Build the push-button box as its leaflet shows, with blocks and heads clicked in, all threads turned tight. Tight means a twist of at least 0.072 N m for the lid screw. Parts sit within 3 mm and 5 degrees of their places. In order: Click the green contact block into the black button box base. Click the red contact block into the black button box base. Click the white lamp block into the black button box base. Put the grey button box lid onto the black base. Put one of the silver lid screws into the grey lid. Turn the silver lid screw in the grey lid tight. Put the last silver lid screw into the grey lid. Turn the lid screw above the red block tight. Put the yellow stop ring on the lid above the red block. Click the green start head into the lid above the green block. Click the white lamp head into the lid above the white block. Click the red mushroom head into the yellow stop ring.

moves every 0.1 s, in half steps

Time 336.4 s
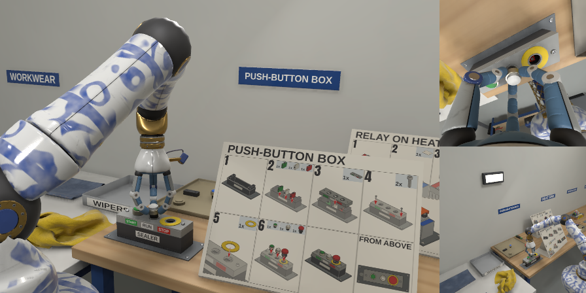C514 R460595482503599487516486402024t500481646i518510646m482510646e476500419

hold
R498502500
R496504500
hold
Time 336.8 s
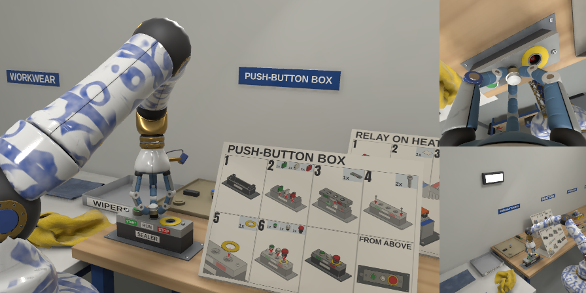C514 R460595482503599487516486402024t500481646i518510646m483510646e476500419

hold
hold
R498504500
R498508500
R498512500
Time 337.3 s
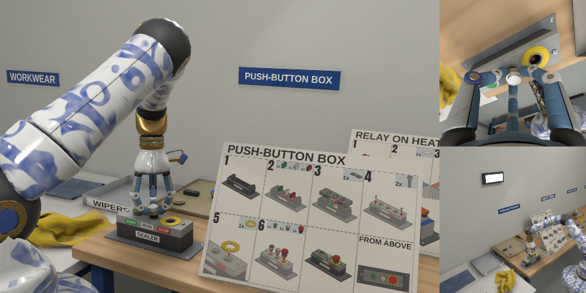C514 R460596482503599487516486402024t500481646i518510646m483511646e476500419

R498514500
R498514500
R500498500i486493493m512493494
hold
